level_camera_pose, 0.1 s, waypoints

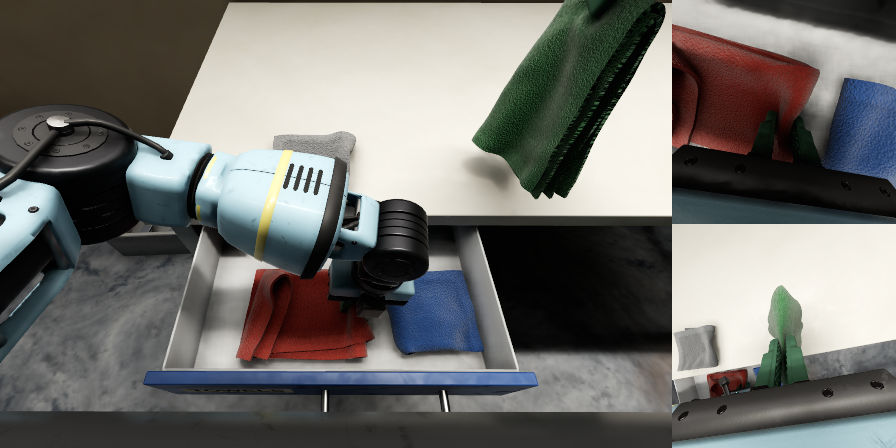R 277 137 365, -1 93 37, 100 0 1, 8. L 30 504 180, -17 98 0, 98 17 -1, 20. Base. Head 0 56. Camera 1201, 0 83 56, 100 0 0
R569534341499593537600500501008 L507626295483598500598517499020 B500500500 E500500

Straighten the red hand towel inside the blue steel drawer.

R569534341499593537600500501004 L507626295483598500598517499017 B500501500 E505503
